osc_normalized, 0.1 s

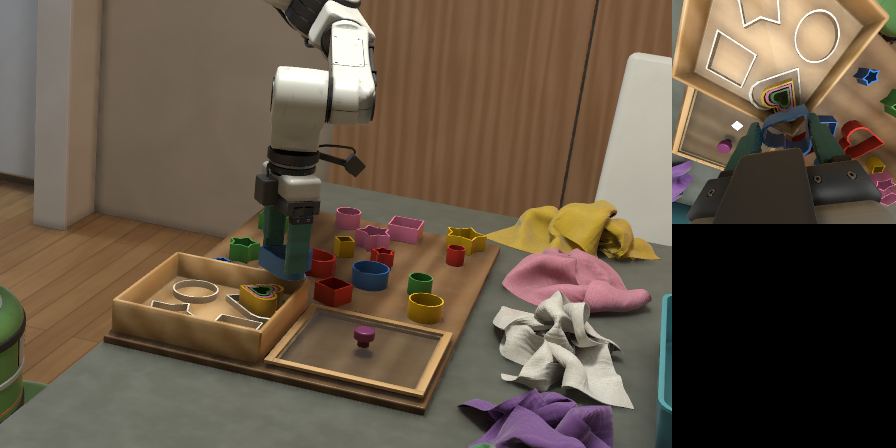R 757 -156 102, 0 0 -100, -78 63 0, 66. Base. Camera 1384 -1466 643, -37 87 -32, 90 42 11

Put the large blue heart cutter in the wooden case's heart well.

[-0.027, -0.047, -0.004, 0.002, -0.003, -0.012, -0.34, 0.000, 0.000, 0.000]
